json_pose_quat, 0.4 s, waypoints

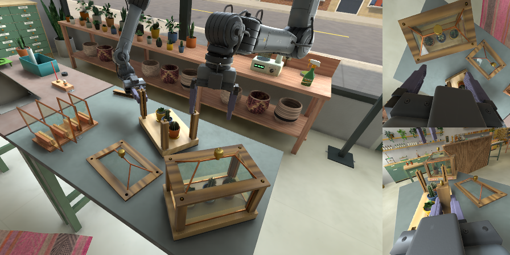R 287 -224 138, 47 87 -17, 88 -48 0, 23. L 422 159 297, 16 6 -99, 35 -94 0, 94. Base. Camera 874 334 607, -70 -36 -61, -51 86 8
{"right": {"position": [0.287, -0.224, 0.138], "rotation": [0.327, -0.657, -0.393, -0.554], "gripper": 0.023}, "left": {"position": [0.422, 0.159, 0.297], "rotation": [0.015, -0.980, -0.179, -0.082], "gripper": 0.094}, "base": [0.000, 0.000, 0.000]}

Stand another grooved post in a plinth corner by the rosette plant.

{"right": {"position": [0.284, -0.225, 0.118], "rotation": [0.327, -0.665, -0.394, -0.544], "gripper": 0.000}, "left": {"position": [0.421, 0.159, 0.296]}}
